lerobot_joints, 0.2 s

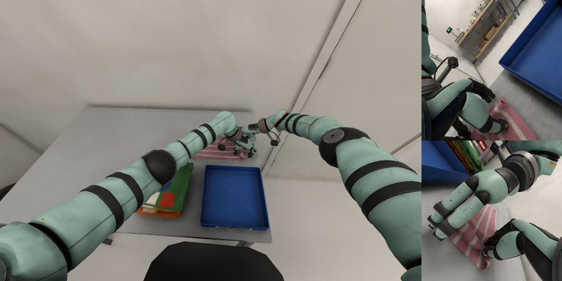R joints 82 24 -124 31 3 58 49, 621 -98 23, 15 21 -97, 10 97 22, 0, tips 13 33 105, 18 44 106, 3 40 106. L joints 66 -1 -38 36 90 -74 -42, 535 -99 20, 4 2 -100, 4 100 2, 47, tips 13 -10 105, 18 -69 106, 3 -69 105. Torso joints 272. Base. Camera 125 6 595, 64 6 -77, 8 -100 -1
{"right_j1.pos": 81.8, "right_j2.pos": 23.9, "right_j3.pos": -124.5, "right_j4.pos": 30.8, "right_j5.pos": 3.4, "right_j6.pos": 58.5, "right_j7.pos": 49.4, "right_grip.pos": 0, "right_thumb_x.pos": 12.6, "right_thumb_y.pos": 32.7, "right_thumb_z.pos": 105.5, "right_index_x.pos": 17.6, "right_index_y.pos": 43.9, "right_index_z.pos": 106.0, "right_middle_x.pos": 2.6, "right_middle_y.pos": 40.0, "right_middle_z.pos": 106.3, "left_j1.pos": 66.0, "left_j2.pos": -1.1, "left_j3.pos": -38.4, "left_j4.pos": 36.5, "left_j5.pos": 89.7, "left_j6.pos": -74.2, "left_j7.pos": -42.4, "left_grip.pos": 58, "left_thumb_x.pos": 12.6, "left_thumb_y.pos": -9.6, "left_thumb_z.pos": 104.7, "left_index_x.pos": 17.8, "left_index_y.pos": -68.9, "left_index_z.pos": 105.7, "left_middle_x.pos": 3.2, "left_middle_y.pos": -68.9, "left_middle_z.pos": 105.3, "t1.pos": 272.0, "forward.pos": 0.0, "left.pos": 0.0, "turn_left.pos": 0.0}

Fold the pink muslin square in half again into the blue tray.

{"right_j1.pos": 81.8, "right_j2.pos": 23.9, "right_j3.pos": -124.5, "right_j4.pos": 30.7, "right_j5.pos": 3.4, "right_j6.pos": 58.5, "right_j7.pos": 49.4, "right_grip.pos": 0, "right_thumb_x.pos": 13.6, "right_thumb_y.pos": 43.0, "right_thumb_z.pos": 102.4, "right_index_x.pos": 16.8, "right_index_y.pos": 35.9, "right_index_z.pos": 103.7, "right_middle_x.pos": 3.5, "right_middle_y.pos": 35.5, "right_middle_z.pos": 103.9, "left_j1.pos": 66.0, "left_j2.pos": -1.4, "left_j3.pos": -38.4, "left_j4.pos": 35.7, "left_j5.pos": 89.6, "left_j6.pos": -73.8, "left_j7.pos": -43.1, "left_grip.pos": 57, "left_thumb_x.pos": 12.5, "left_thumb_y.pos": -9.0, "left_thumb_z.pos": 104.3, "left_index_x.pos": 17.7, "left_index_y.pos": -69.0, "left_index_z.pos": 105.7, "left_middle_x.pos": 3.3, "left_middle_y.pos": -69.0, "left_middle_z.pos": 105.3, "t1.pos": 272.0, "forward.pos": 0.0, "left.pos": 0.1, "turn_left.pos": 0.0}
